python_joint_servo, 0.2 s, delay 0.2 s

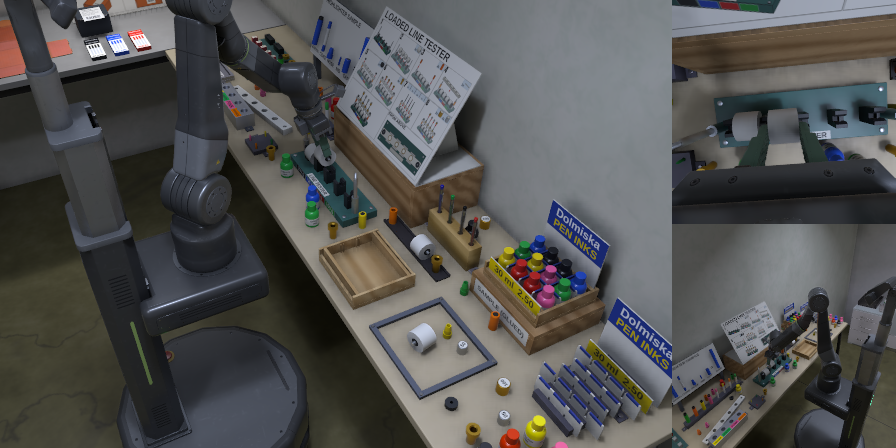R joints -33 20 114 -15 34 44, 436 130 115, 26 0 -97, 0 -100 0, 37. Torso joints 404. Base. Camera -170 -1174 1088, 33 68 -65, 89 -45 -1
arm.servo_j([-0.572, 0.352, 1.989, -0.256, 0.592, 0.773])
arm.gripper.move(0.037)
torso.move(0.404)
base.move(0.000, 0.000, 0.000)

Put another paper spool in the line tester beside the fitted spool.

arm.servo_j([-0.571, 0.375, 2.003, -0.271, 0.556, 0.791])
arm.gripper.move(0.035)
